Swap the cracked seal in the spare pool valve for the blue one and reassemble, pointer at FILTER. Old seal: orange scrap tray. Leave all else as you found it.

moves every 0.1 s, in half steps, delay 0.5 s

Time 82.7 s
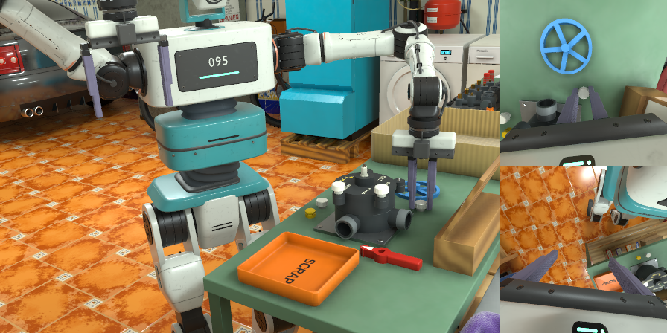C520 R436554501500600500592500539128e365492523 L586627519500600500591500459025e599542591

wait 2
L500478500500522500500
L500452500500546500500
L495426497500568500500e499472504
L490408489500586500500e497468495
L481406479500598498500e494470482
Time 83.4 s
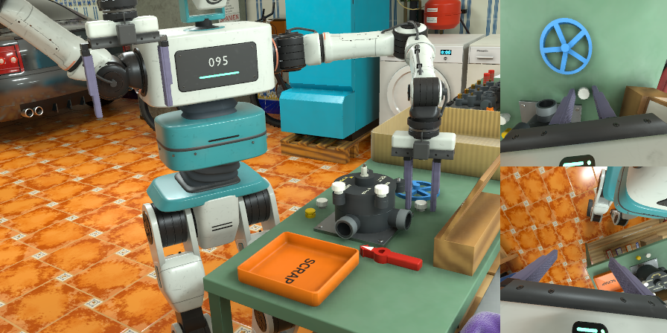C520 R436554501500600500592500539128e365492523 L586627519500600500591500459042e599542591

L467414467500604498500e489468462
L451432450500606500500e484472442
L439452439500606500500e477476428
L432472433500606500500e471480420
L429484428500608500500
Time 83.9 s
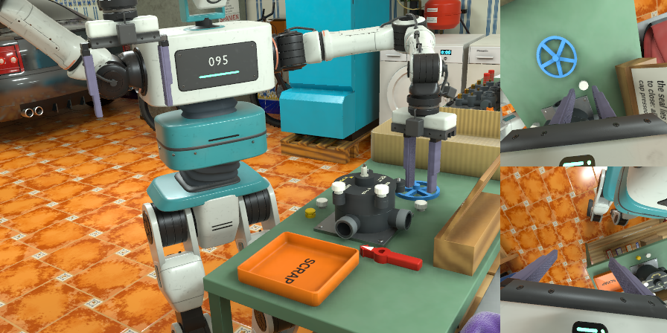C520 R436554501500600500592500539128e365491523 L585609517500600500553500415042e599535591

L429496430500606500500
L436504434500604500500
L454520453498600500500e472510449
L474534473498594501500e486516474
L490538489498580501500e497520489
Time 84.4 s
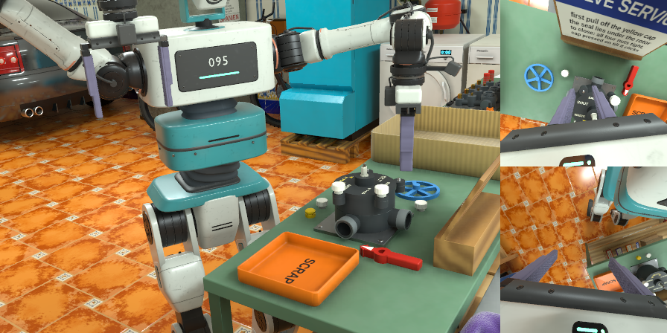C520 R437554501500600500592500539128e365491523 L569594502500600500455500411042e592529571

L499532498498560500460e502518499
L502518500498532500460e503508503
L502506500500510500460
hold
L500500500500500500460
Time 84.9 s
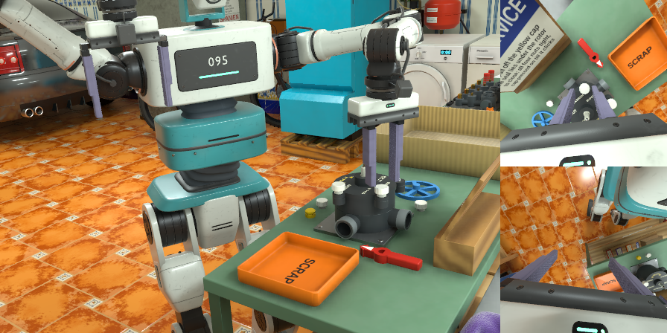C520 R436554501500600500592500539128e365491523 L557598489500600501403500477042e585532559

hold
hold
hold
L500500500500452500500
L500500500500406500500
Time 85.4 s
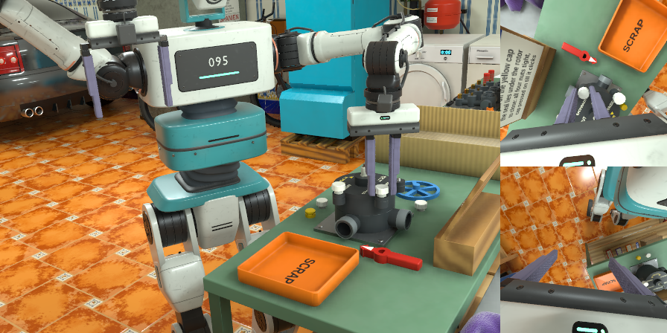C520 R436554501500600500592500539128e365492523 L556603489500600500400500505025e585534558

L500500500500392500500e500492502
L500500500500392500500
L500500500500392500500
L500500500500390500500e500490502
L500500500500390500500
L500500500500392500500
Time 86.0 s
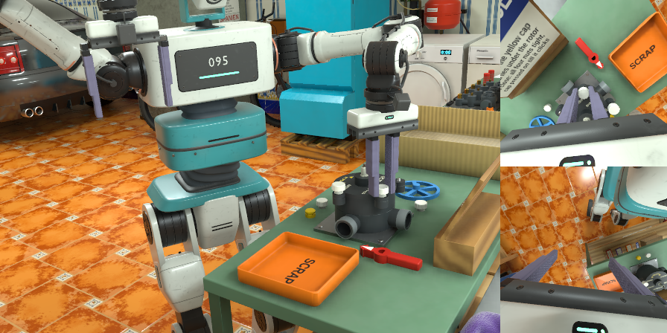C520 R437554501500600500592500539128e365492523 L556603489500600500412500452025e585533558

L500500500500392500500e500494502
L500500500500390500500
L500500500500390500500e498492500
L500500500500392500500
L500500500500392500500e498488501
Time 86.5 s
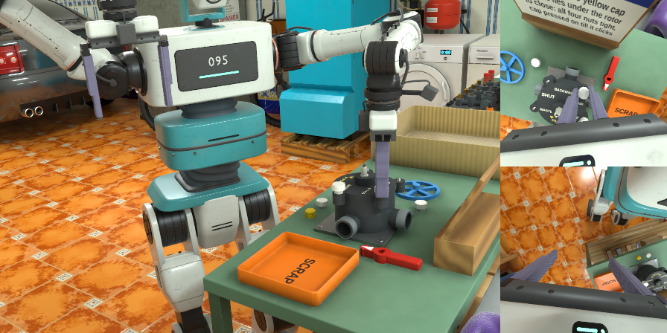C520 R436554501500600500592500539128e365491523 L557603489500600500488500401025e585532558

L500500498500390500500
L500500498500390500500
L500500498500392500500e498488501
L500500498500392500500
L500500498500390500500
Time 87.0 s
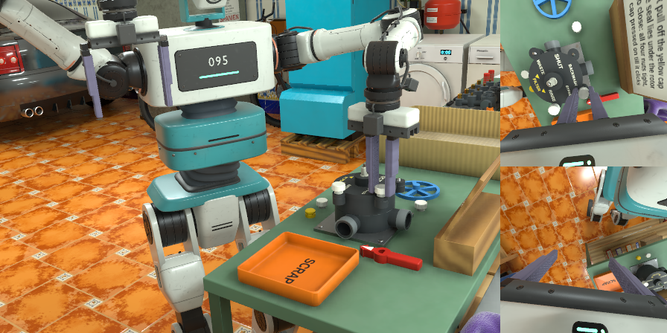C520 R436554501500600500592500539128e365492523 L556603489500600500585500448025e584529559

L500500498500390500500e498488501
L500500498500392500500
L500500498500392500500
L500500498500390500500e496486501
L500500498500390500500
